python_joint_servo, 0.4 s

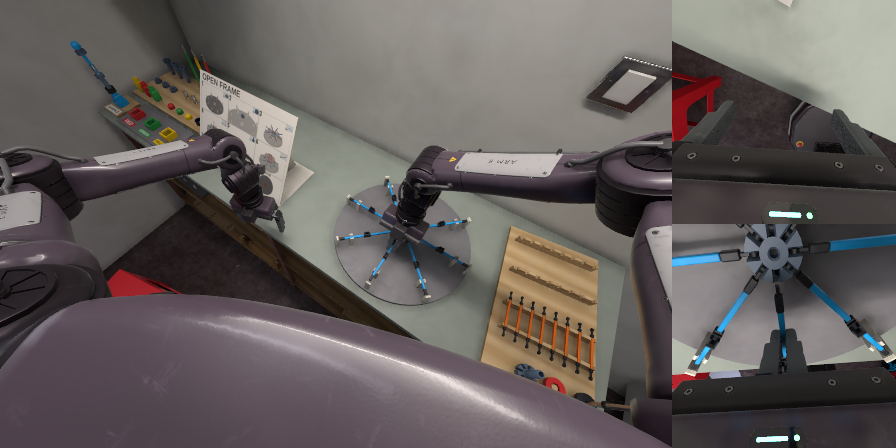R joints 90 11 -127 76 -54 23 -1, 458 -53 834, -24 9 -97, -35 -94 0, 5. L joints 59 62 -82 94 -70 -15 118, 436 333 828, 0 0 -100, 0 -100 0, 110. Torso joints 790. Base. Camera 121 20 1484, 49 13 -86, 26 -96 0
right.servo_j([1.567, 0.188, -2.222, 1.326, -0.936, 0.404, -0.023])
right.gripper.move(0.005)
left.servo_j([1.022, 1.082, -1.437, 1.632, -1.222, -0.269, 2.055])
left.gripper.move(0.110)
torso.move(0.790)
base.move(0.000, 0.000, 0.000)

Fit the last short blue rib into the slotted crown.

right.servo_j([1.554, 0.177, -2.231, 1.305, -0.930, 0.407, -0.037])
right.gripper.move(0.000)
